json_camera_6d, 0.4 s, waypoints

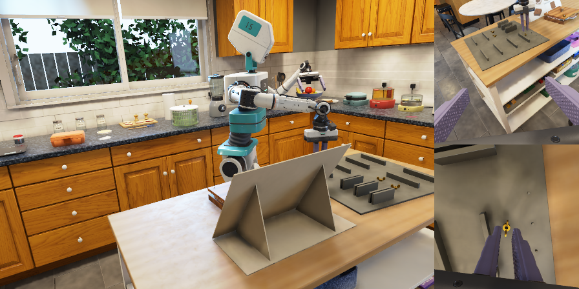R 449 95 1298, 6 96 27, -100 7 -2, 19. L 623 -358 1915, 0 72 -69, -99 7 8, 128. Base. Camera 535, -6 -96 -28
{"right": {"position": [0.449, 0.095, 1.298], "rotation": [0.042, 0.268, -0.962, -0.997, 0.068, -0.024], "gripper": 0.019}, "left": {"position": [0.623, -0.358, 1.915], "rotation": [-0.104, -0.688, -0.718, -0.995, 0.071, 0.076], "gripper": 0.128}, "base": [0.000, 0.000, 0.000]}

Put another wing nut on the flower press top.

{"right": {"position": [0.451, 0.120, 1.306], "rotation": [0.040, 0.268, -0.962, -0.997, 0.067, -0.023], "gripper": 0.019}, "left": {"position": [0.623, -0.358, 1.915], "rotation": [-0.104, -0.688, -0.718, -0.995, 0.071, 0.076], "gripper": 0.128}, "base": [0.000, 0.000, 0.000]}
